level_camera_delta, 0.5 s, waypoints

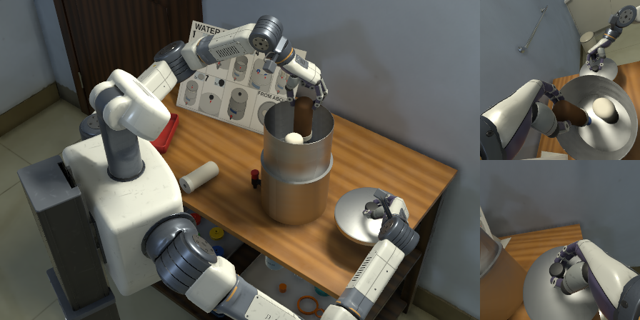R 327 1236 1100, -47 64 60, 79 0 61, 27, tips 15 26 124, 24 68 125, 7 67 125, -10 43 56, -22 41 51. L 148 1027 1291, 0 100 0, -99 0 13, 41, tips 15 -18 124, 24 -74 125, 6 -75 125, -10 -43 56, -22 -41 51. Camera 1370, -1 69 72, 100 2 0

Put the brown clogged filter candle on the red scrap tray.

R500499500500500500485t505523493i498485495m500492497r500499500l500500500 L475383510500501500486t502476495i498512498m500512497r500499500l501500501
